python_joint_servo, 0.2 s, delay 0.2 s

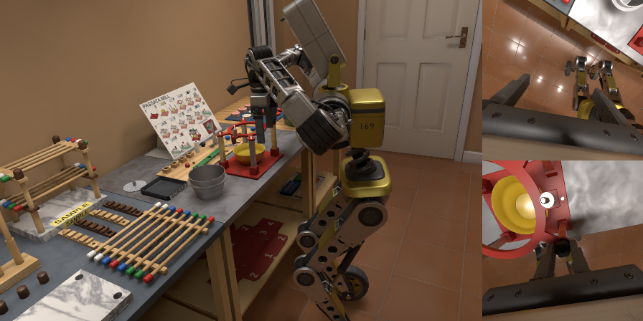R joints 129 62 -110 137 -67 88 90, 286 -208 188, 1 0 -100, -33 -95 -1, 26. L joints 164 74 -117 125 134 -115 52, 239 299 326, 0 0 -100, -8 -100 0, 110. Torso joints 351. Base. Camera 81 1287 709, 21 -88 -43, -98 -19 -10
right.servo_j([2.254, 1.079, -1.914, 2.388, -1.167, 1.528, 1.578])
right.gripper.move(0.026)
left.servo_j([2.868, 1.286, -2.039, 2.176, 2.331, -2.010, 0.904])
left.gripper.move(0.110)
torso.move(0.351)
base.move(0.000, 0.000, 0.000)

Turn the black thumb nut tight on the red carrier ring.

right.servo_j([2.269, 1.078, -1.929, 2.391, -1.167, 1.522, 1.990])
right.gripper.move(0.012)
left.servo_j([2.869, 1.286, -2.039, 2.176, 2.332, -2.010, 0.905])
